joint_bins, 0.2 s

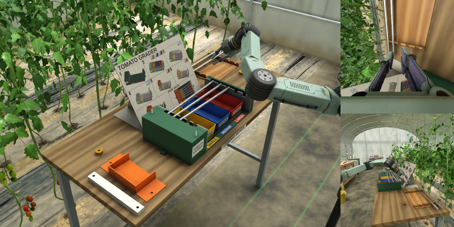R joints -45 102 80 102 113 76 29, 873 -61 133, 67 2 -75, -75 1 -67, 19. Torso joints 606. Base. Camera 43 1311 957, 51 -62 -59, -77 -63 0

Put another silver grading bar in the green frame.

154 128 136 105 133 126 125 40 128 128 128 128
